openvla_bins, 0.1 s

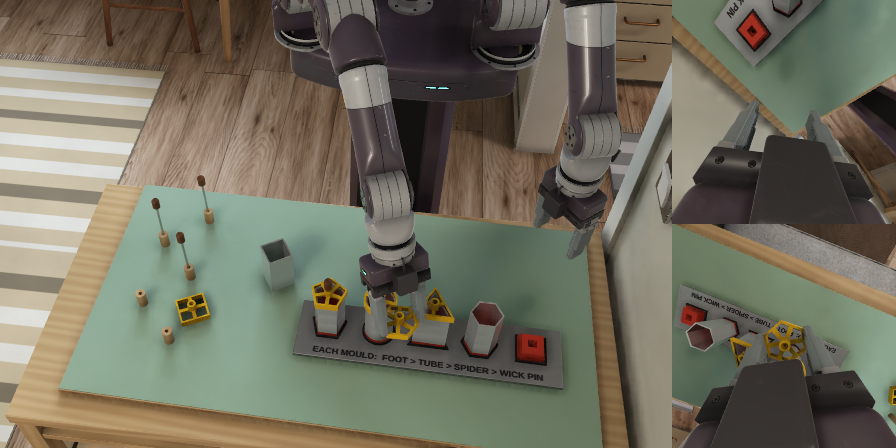R 100 148 1195, 12 85 52, -92 30 -26, 54. L 369 17 1267, 0 65 76, -53 -65 55, 69. Base. Camera 2018, 0 -65 -76

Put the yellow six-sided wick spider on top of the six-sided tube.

147 124 130 128 129 130 119 128 128 128 128 128 128 188 128 128 128
